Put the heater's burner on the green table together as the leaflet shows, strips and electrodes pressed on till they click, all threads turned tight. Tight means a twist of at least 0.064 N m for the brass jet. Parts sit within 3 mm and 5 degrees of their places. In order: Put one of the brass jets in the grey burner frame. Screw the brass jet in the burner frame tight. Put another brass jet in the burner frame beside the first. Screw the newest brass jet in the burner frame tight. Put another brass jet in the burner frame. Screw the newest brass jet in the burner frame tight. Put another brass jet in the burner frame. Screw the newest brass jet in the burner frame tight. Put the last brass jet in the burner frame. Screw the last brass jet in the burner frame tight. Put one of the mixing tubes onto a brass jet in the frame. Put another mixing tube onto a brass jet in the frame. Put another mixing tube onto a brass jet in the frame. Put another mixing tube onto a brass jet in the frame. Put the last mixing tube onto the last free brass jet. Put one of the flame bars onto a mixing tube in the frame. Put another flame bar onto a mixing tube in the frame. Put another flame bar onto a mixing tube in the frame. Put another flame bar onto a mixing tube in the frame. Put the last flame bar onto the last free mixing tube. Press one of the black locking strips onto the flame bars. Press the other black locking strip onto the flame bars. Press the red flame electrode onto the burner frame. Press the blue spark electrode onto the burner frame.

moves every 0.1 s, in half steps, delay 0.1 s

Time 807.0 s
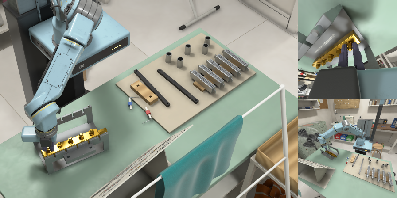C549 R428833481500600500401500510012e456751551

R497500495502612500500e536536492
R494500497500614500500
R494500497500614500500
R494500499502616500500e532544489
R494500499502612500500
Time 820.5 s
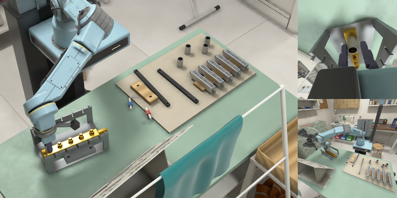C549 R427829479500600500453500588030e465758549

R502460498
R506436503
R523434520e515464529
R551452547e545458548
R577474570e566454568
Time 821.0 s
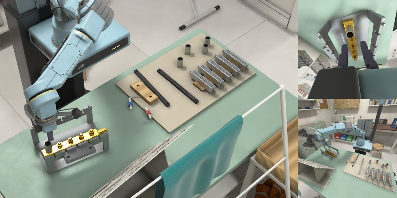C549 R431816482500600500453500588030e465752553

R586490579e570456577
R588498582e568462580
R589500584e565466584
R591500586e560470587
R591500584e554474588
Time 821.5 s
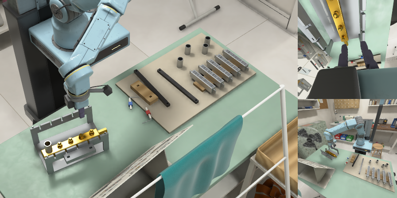C549 R455814503500600499453501588030e483741574

R590500582e548480587
R589500584e544484589
R587500584e540486590
R588498582e534490589
R590500582e532494589
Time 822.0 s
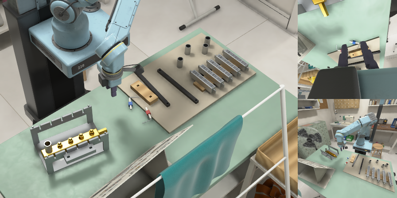C549 R480814526500600500453500588030e496735599

R590500582e528498588
R588500582e524502587
R587500584e522506587
R589500584e518508584
R590500582e515512580
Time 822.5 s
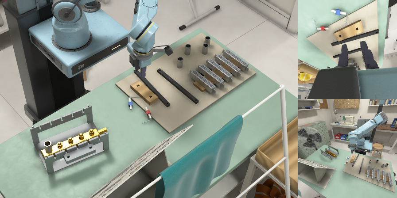C549 R505814549500600500453500588030e504735623

R590500582e513516577
R590498582e512518575
R589500584e510522571
R588504582e509524566
R579520574e515532555
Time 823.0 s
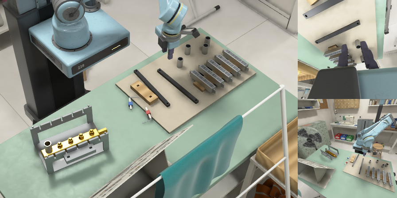C549 R529814571500600500453500589030e508740645

R556544554e522538538
R533554530e523538522
R514544513e519528509
R504526503
hold
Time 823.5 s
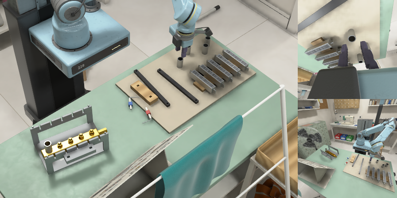C549 R541824581500600500453500588030e513749655

hold
R498500500
hold
R500500500
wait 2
R500508500
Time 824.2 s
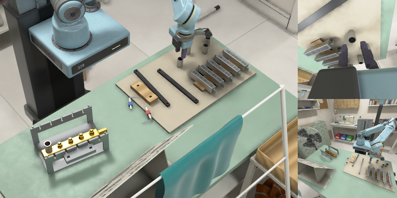C549 R541825581500600500453500588030e513749655

R500518500
R500532500
R500540500
R500536500500498500500
R500524500
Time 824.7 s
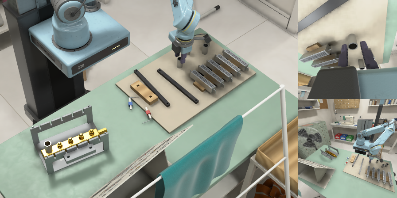C549 R541832581500600500453500588030e516753654

R500512502
hold
R500498502
R500498502500500500470
hold
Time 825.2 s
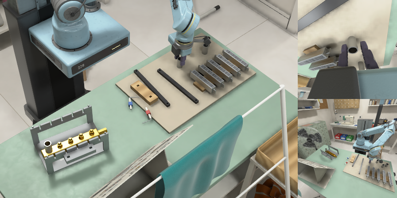C549 R541834581500600500453500588030e517754654

hold
hold
hold
hold
hold
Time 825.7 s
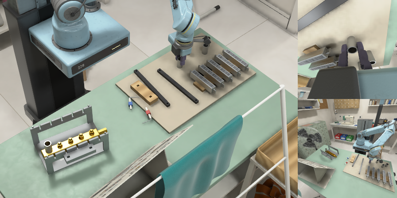C549 R540834582500600500453500588022e517754654

hold
R500488500
R498474498
R491450492
R481432483
R460428461e472454473
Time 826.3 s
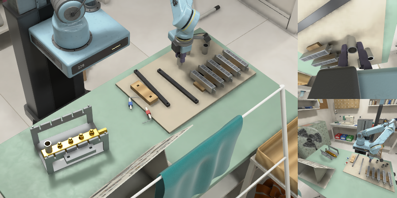C549 R540828581500600500452500588021e514751654

R441440441e477458458
R427462429
R416480421
R415488417
R416490419
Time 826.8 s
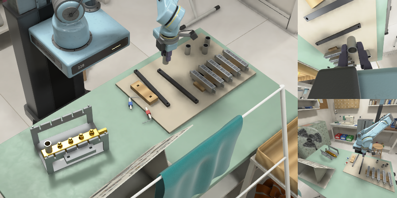C549 R523815565500600500452500588021e508739641

R414490419e487486423
R417490417
R418490419
R414490419
R414490419
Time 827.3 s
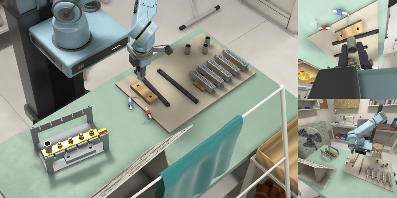C549 R500812543500600500452500588021e503734620

R416490419e474502414
R416490419e474506416
R417490417e466508413
R416490419e461510416
R416490421e459512416
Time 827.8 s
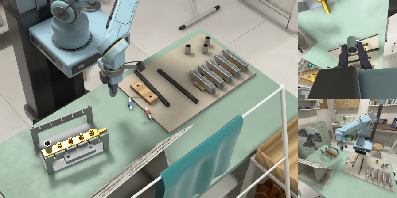C549 R476809521500600500452500588021e494734597

R416490419e455516417
R416492419
R416492419
R418494421
R420512424
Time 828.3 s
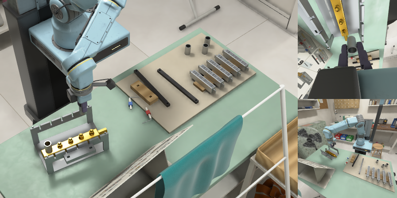C549 R453807499500600500452500588021e481739574

R427534429
R449556451e472550440
R474568473
R492556488
R496536497
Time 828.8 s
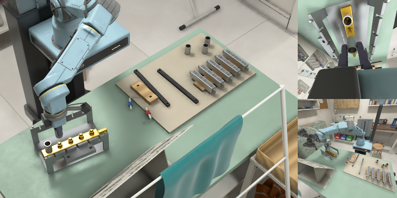C549 R436817483500600500452500588021e470751556

R500518502
hold
hold
hold
hold
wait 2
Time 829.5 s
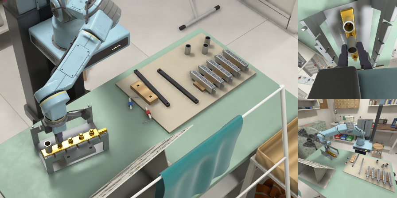C549 R436822483500600500453500588021e470753555

R500508500
R500518500
R500526498
R500528500
R498524500
R500516500
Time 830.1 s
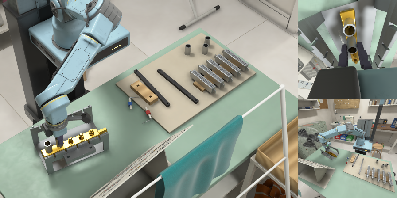C549 R436827483500600500453500588021e471755554

hold
hold
R500500500
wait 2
R500500500500500500510
R500500500500500500508
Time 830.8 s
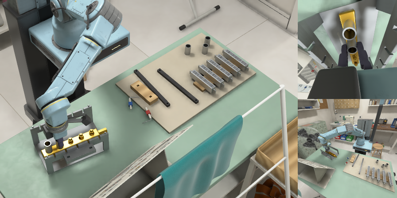C549 R436829483500600500453500588021e471756553

hold
hold
R500494500
R500482498
R502462498
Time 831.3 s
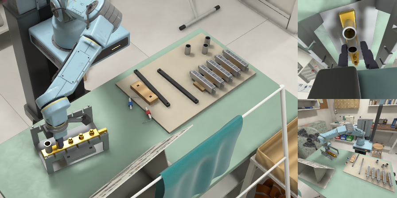C549 R436828483500600500453500588030e471756553

R504438501
R519434519e511466530
R547450548
R571474571
R579490582
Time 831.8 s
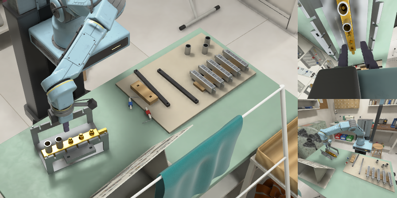C549 R443814490500600500453500588030e474747561

R581498587e563466584
R584500589
R584500589
R581500587
R583500587e544482591
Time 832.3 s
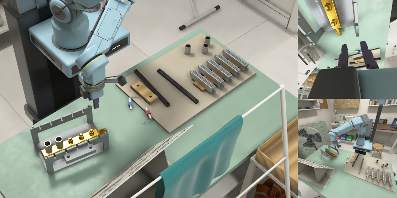C549 R466814513500600500453500588030e489737584

R585500587e539488592
R584500589e533490593
R582500589e529492592
R583500587e525494591
R583500587e521500591
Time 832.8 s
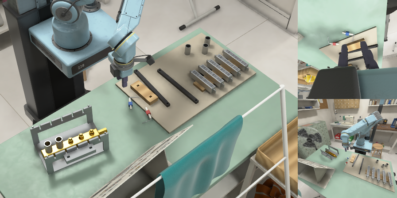C549 R489814537500600500453500588030e499734610

R583500587
R584500589
R581500587
R581500585
R585500587e511520581
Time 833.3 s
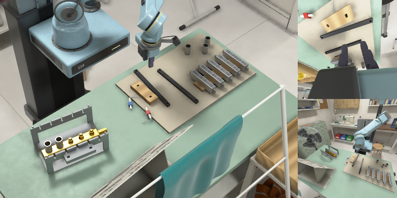C549 R512814561500600500453500588030e504734635

R583500585e509524577
R583500587e506524572
R581500587e503522567
R583500587e503526563
R585504587e504530558
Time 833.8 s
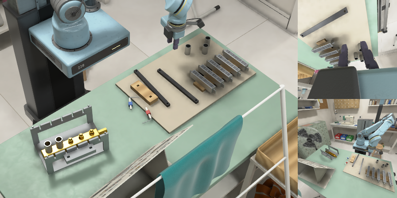C549 R535814584500600500453500588030e506740656

R571520575e510536546
R552544555
R531554532
R514544513
R502526502
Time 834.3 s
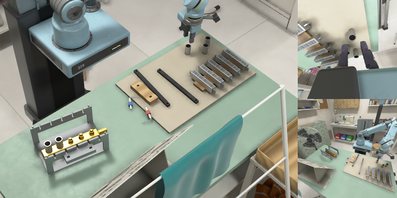C549 R550822599500600500453500588030e509750668

hold
hold
R500500500
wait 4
R500508500
R500518500
R500532500
